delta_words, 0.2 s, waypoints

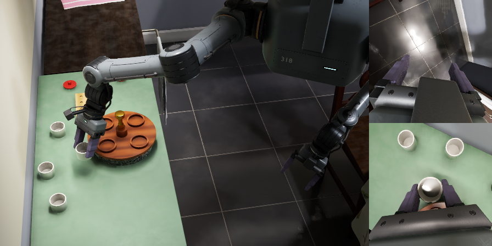R -325 1228 1208, -29 91 -31, -72 0 69, 51. L 396 1404 1242, -45 89 -12, -81 -35 46, 94. Base. Camera 2193, 0 68 74, 100 0 0

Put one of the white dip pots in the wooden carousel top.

R right 10 up 10 away 93 tipaway 0 close 6 L right 0 tipaway 0 B500500500
